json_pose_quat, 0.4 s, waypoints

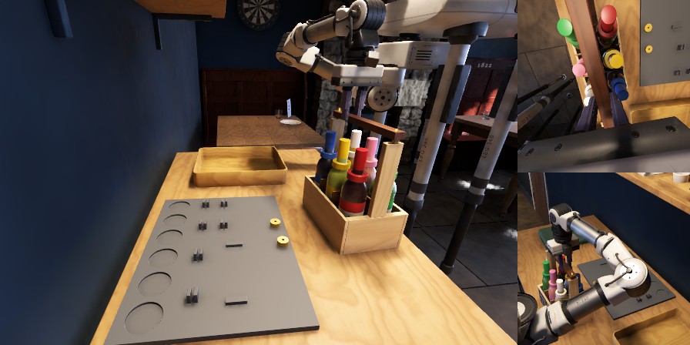R 491 268 296, 0 2 -100, 100 4 0, 23. Base. Camera 843 896 427, -16 -90 -40, -99 17 2
{"arm": {"position": [0.491, 0.268, 0.296], "rotation": [0.006, -0.694, -0.720, -0.005], "gripper": 0.023}, "base": [0.000, 0.000, 0.000]}

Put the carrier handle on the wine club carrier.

{"arm": {"position": [0.491, 0.268, 0.287], "rotation": [0.007, -0.694, -0.720, -0.005], "gripper": 0.000}}
